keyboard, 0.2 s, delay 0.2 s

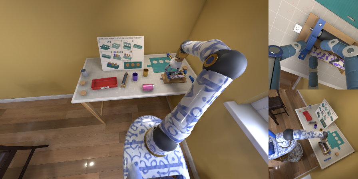R 309 539 571, -3 98 20, 100 1 10, 31, tips 0 -24 147, 21 12 146, -21 12 147. Base. Camera 644, 0 82 58, 100 0 0

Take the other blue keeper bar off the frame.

> a1 f1
